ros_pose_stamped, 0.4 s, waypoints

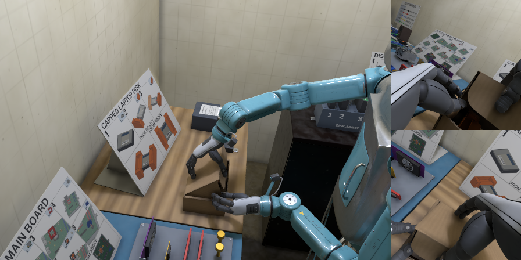R 558 70 117, -28 17 -94, 96 14 -26, 90, tips 13 -8 123, 21 96 125, 5 97 125. L 508 122 86, 90 -36 -26, -41 -90 -17, 2, tips 17 -39 125, 21 -58 127, 4 -55 127. Base. Camera 389 929 939, 20 -78 -59, -95 -30 7
right_pose: {position: {x: 0.5581, y: 0.0700, z: 0.1169}, orientation: {x: -0.656, y: -0.736, z: 0.030, w: 0.164}}
right_gripper: {position: 0.0896}
right_thumb: {thumb_x: 0.0131, thumb_y: -0.0080, thumb_z: 0.1231}
right_index: {index_x: 0.0207, index_y: 0.0958, index_z: 0.1252}
right_middle: {middle_x: 0.0049, middle_y: 0.0974, middle_z: 0.1248}
left_pose: {position: {x: 0.5076, y: 0.1217, z: 0.0861}, orientation: {x: 0.764, y: -0.217, z: 0.604, w: 0.061}}
left_gripper: {position: 0.0025}
left_thumb: {thumb_x: 0.0166, thumb_y: -0.0393, thumb_z: 0.1248}
left_index: {index_x: 0.0206, index_y: -0.0584, index_z: 0.1266}
left_middle: {middle_x: 0.0037, middle_y: -0.0552, middle_z: 0.1267}
base: {forward: 0.0000, left: 0.0000, turn_left: 0.000}

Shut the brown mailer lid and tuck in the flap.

right_pose: {position: {x: 0.5609, y: 0.0696, z: 0.1104}, orientation: {x: -0.656, y: -0.732, z: 0.047, w: 0.178}}
right_gripper: {position: 0.0729}
right_thumb: {thumb_x: 0.0170, thumb_y: 0.0085, thumb_z: 0.1252}
right_index: {index_x: 0.0206, index_y: 0.0957, index_z: 0.1254}
right_middle: {middle_x: 0.0045, middle_y: 0.0965, middle_z: 0.1257}
left_pose: {position: {x: 0.5065, y: 0.1206, z: 0.0820}, orientation: {x: 0.767, y: -0.220, z: 0.599, w: 0.064}}
left_gripper: {position: 0.0000}
left_thumb: {thumb_x: 0.0153, thumb_y: -0.0468, thumb_z: 0.1227}
left_index: {index_x: 0.0202, index_y: -0.0492, index_z: 0.1235}
left_middle: {middle_x: 0.0036, middle_y: -0.0539, middle_z: 0.1259}
base: {forward: 0.0001, left: 0.0000, turn_left: 0.000}
